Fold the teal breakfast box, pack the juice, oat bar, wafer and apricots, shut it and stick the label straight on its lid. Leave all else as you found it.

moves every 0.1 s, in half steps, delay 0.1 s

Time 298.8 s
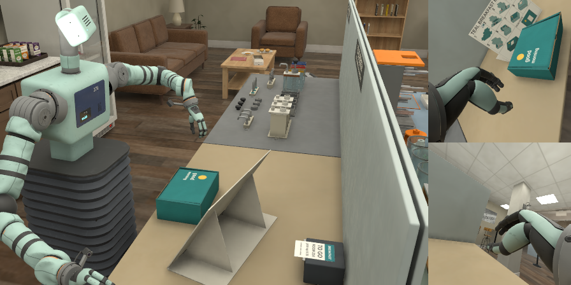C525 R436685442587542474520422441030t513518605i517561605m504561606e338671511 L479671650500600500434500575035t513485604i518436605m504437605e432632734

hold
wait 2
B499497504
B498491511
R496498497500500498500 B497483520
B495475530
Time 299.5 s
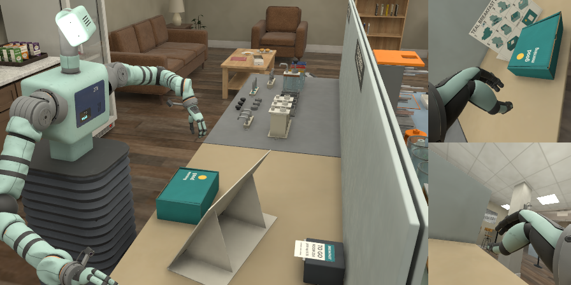C525 R438685442587542475521421442030t513518605i517561605m504561606e339671509 L478672651500600500433500574035t513485604i518436605m504437605e430632734

B494467539
B493460547
B492454555
B492449562
B492444567
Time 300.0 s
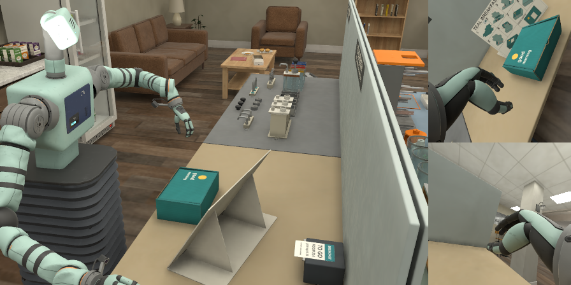C525 R456685438591541490530421446030t513518605i517561605m504561606e348671489 L462671651500600500422500563035t513485604i518436605m504437605e402632725

B491439572
B491436575
B490434578
B490434580
B491433580
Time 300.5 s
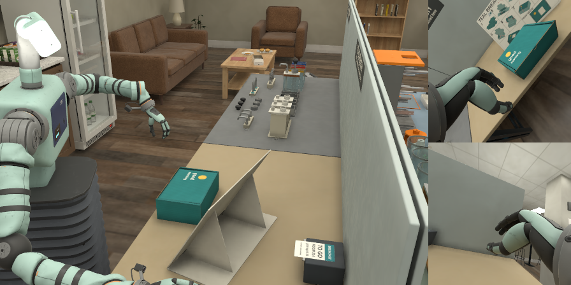C525 R489685440590541515543421456030t513518605i517561605m504561606e372671459 L437671646500600500408500539035t513485604i518436605m504437605e358632700

B491434579
B491436577
B491438573
B491442568
B492447563
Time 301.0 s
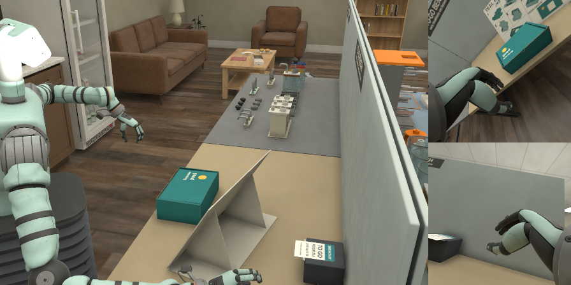C525 R523685451581541541554421471030t513518605i517561605m504561606e405671435 L412671633500600500400500510035t513485604i518436605m504437605e320632662

B492452558
B493458551
B494465542
B495472533
B496479525
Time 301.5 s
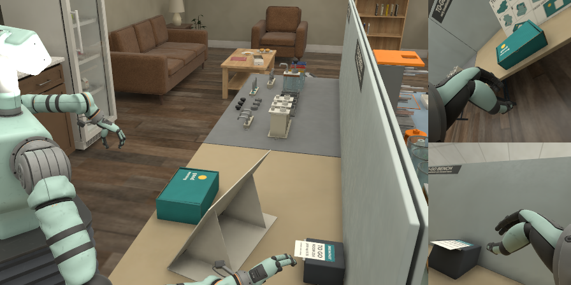C525 R544685465571541557560422483030t513518605i517561605m504561606e431671425 L397671619500600500401500489035t513485604i518436605m504437605e301632629

B497487516
hold
hold
hold
hold
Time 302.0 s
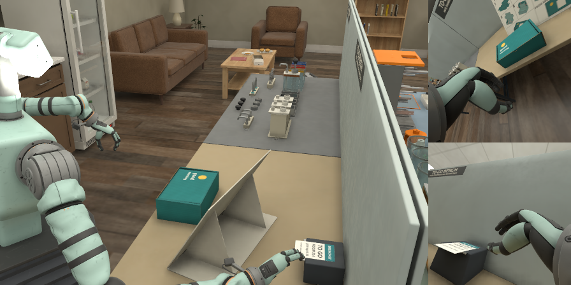C525 R549685470568541561560422486030t513518605i517561605m504561606e438671423 L394671616500600500401500483035t513485604i518436605m504437605e298632620

hold
hold
hold
hold
hold
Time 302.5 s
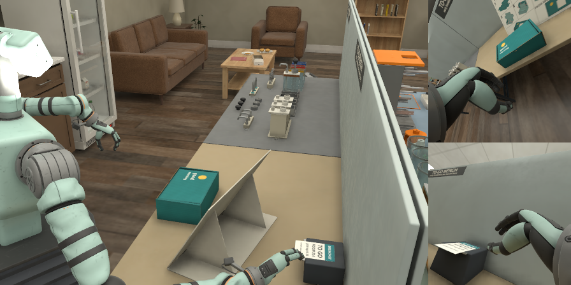C525 R549685469568541561560422486030t513518605i517561605m504561606e438671423 L394671616500600500401500484035t513485604i518436605m504437605e298632620

R504516511
R511538522
R514546528
R513546530498502500500
R513536534
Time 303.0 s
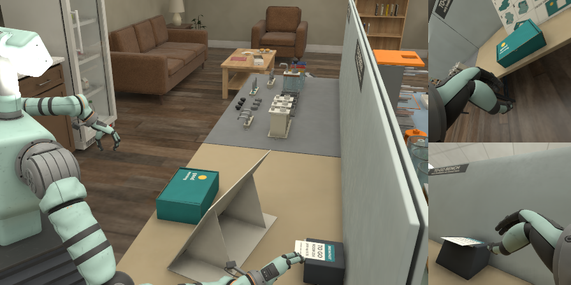C525 R551692474568541561560421486030t513518605i517561605m504561606e442672429 L394671616500600500401500484035t513485604i518436605m504437605e298632620

R512524538
R512512538500500500500
R512502538
R509498536
R507498531
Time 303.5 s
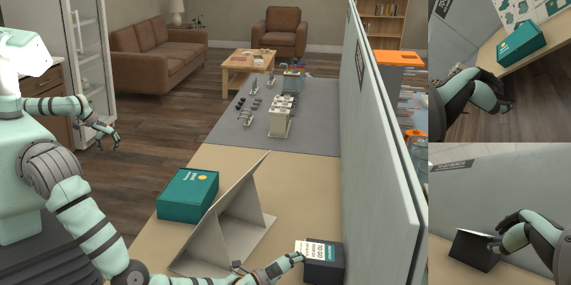C525 R555699484569541560560421486030t513518605i517561605m504561606e448673440 L394671616500600500401500484035t513485604i518436605m504437605e298632620

R506496529
R506496529
R506496529
R506496529
R506496529
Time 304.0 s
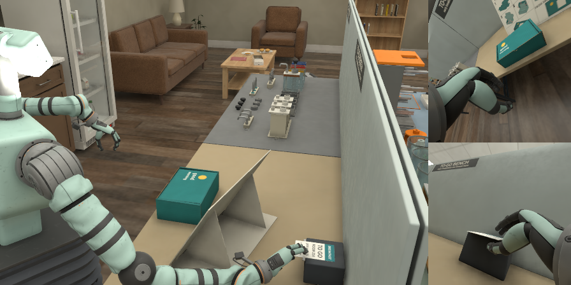C525 R557699493569541560560421486030t513518605i517561605m504561606e450673447 L394671616500600500401500484035t513485604i518436605m504437605e298632620

R504498525
R501496516
R499496504
hold
hold
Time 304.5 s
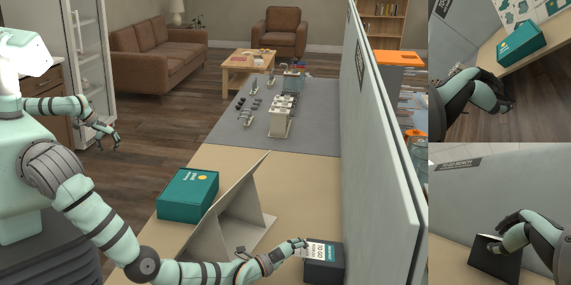C525 R558699498569541560560421486030t513518605i517561605m504561606e452673452 L394671616500600500401500484035t513485604i518436605m504437605e298632620

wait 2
R500496498t500503500i500499500m500499500
Rt500509498i500495499m500497499
R500496498t499504500i500495500m500495500
Rt500505499i500497500m500498500
R500494500t501513496i500492498m500495498
